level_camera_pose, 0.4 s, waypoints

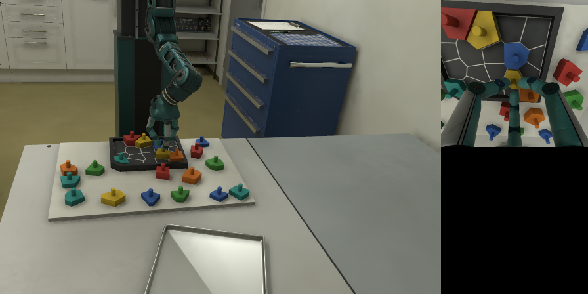R -126 618 1183, 0 100 0, 98 0 -21, 19, tips 0 -18 152, 15 9 152, -15 9 152. Base. Camera 691, 5 46 89, 99 -10 0
R468654546500600500598500479019t500500500i500500500m500500500 B500500500

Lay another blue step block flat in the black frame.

R480651557500600500600500507021t500498500i501500500m498500501
